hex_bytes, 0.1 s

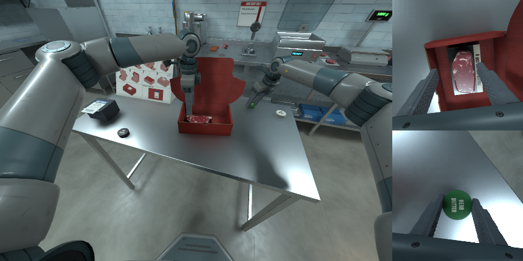R 334 448 674, -13 95 28, 90 0 43, 52. L -28 363 520, 0 100 0, 9 0 100, 74. Base. Head 4 45. Camera 486, 0 71 71, 100 0 0

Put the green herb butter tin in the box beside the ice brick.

7F07647208327E0740AC19237AE8278008008006C1800800800800800
